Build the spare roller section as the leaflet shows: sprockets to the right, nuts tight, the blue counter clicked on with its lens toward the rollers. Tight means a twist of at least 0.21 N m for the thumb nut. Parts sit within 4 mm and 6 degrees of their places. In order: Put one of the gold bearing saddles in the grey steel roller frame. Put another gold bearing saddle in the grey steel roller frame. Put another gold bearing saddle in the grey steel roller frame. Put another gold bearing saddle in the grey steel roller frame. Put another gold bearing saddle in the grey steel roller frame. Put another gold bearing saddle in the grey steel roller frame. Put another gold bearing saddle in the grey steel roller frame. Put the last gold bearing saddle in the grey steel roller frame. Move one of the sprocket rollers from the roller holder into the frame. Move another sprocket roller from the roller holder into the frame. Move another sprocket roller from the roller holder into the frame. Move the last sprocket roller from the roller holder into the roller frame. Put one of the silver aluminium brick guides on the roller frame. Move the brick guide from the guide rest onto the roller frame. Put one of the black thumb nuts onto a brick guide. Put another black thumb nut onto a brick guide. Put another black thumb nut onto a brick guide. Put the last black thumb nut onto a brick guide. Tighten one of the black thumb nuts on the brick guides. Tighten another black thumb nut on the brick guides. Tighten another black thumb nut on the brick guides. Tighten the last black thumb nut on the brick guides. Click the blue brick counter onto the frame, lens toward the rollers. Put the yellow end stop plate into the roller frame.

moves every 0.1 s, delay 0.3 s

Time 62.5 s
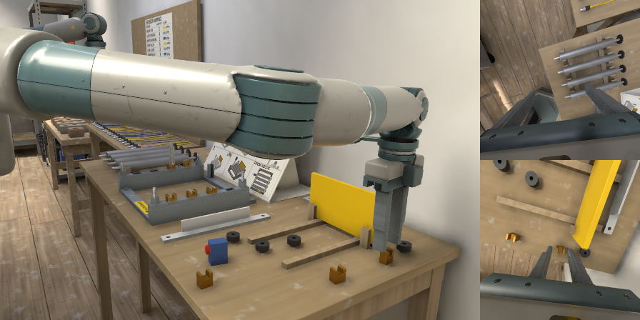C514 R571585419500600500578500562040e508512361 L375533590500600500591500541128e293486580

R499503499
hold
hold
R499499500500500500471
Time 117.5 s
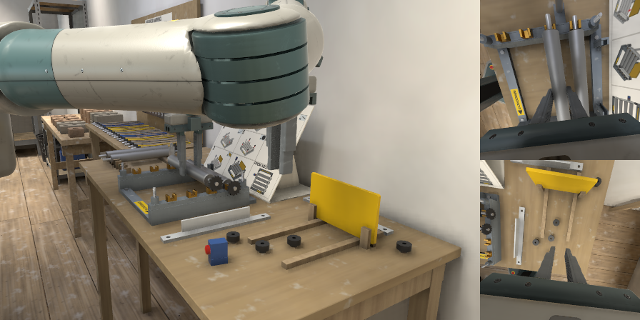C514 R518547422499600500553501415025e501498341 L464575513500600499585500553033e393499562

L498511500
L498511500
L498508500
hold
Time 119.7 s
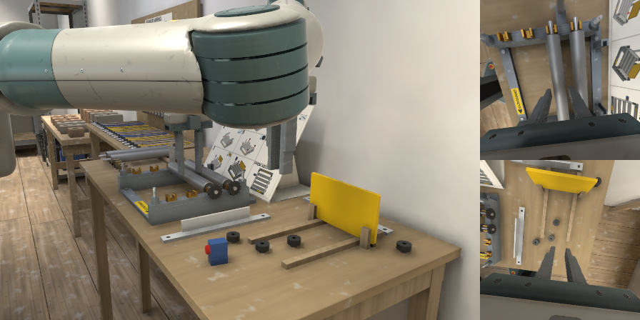C514 R518547422499600500553501415025e501498341 L463569514500600500582500557051e393496562

L468483553500477500500
L465493559500477500500e454494527
L464497562500477500500
L464499562500478500500
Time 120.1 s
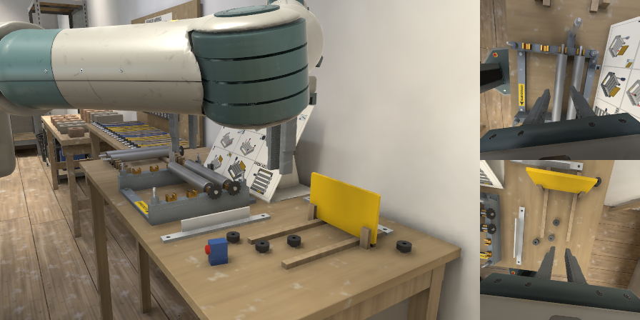C514 R518547422499600500553501415025e501498341 L456558526501600500565499576051e382489569

L464499562500478500500
L463499562500478501500
L463499562500478501500
L463499562501478501500
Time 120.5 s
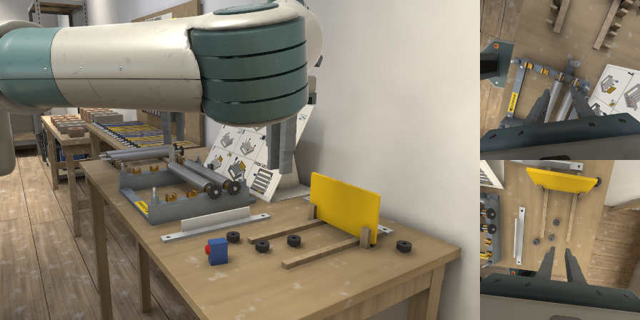C514 R518547422499600500552501415025e501498340 L445557546501600500544500590051e365489578

L463499562501479500500
L463499562501478500500
L463499563500478500500e462500507
L463499562500478500500
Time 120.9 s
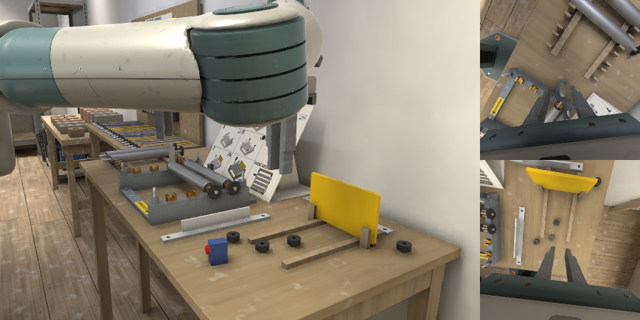C514 R518547422499600500552501415025e501498340 L434557566500600500520500598051e350490583

L464499563500478500500
L464499562501478500500
L464500562501478500500
L465505559501478500500
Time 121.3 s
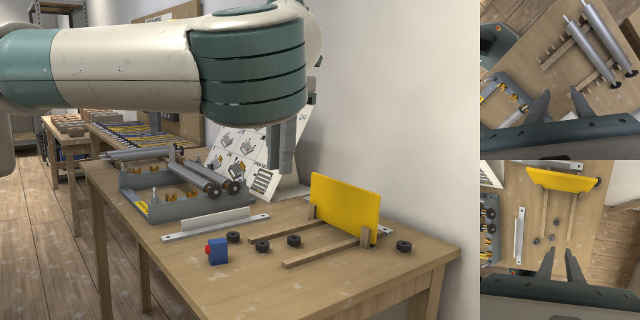C514 R518547422499600500553501415025e501498340 L422557587500600500496500600051e337490585

L467511555501477500500
L473523545501477500500
L479533534501477500500
L487538521501481500500
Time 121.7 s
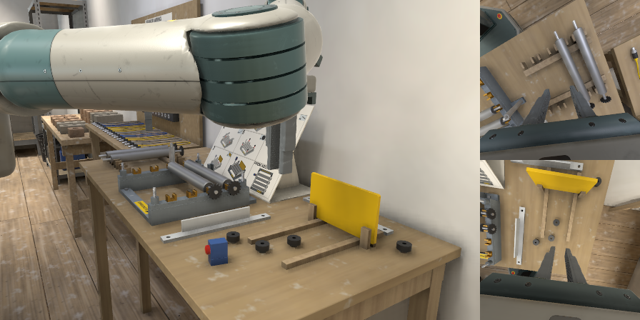C514 R518546422500600500552501415025e501498341 L412558606500600500471500596051e328492586

L493535511501486500500e503513501
L496526504
L499517500500496500500
L499511499
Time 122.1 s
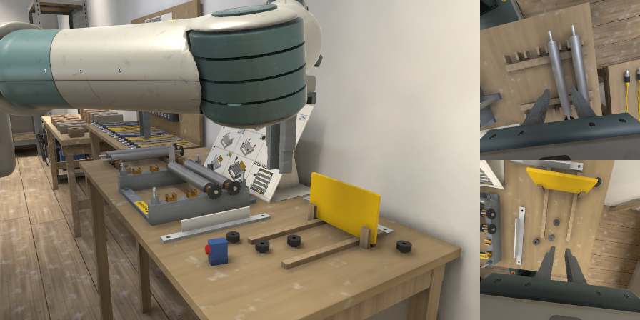C514 R518546422500600500552501415025e501498341 L407568615500600500451500587051e326496586

hold
L499502500
hold
hold
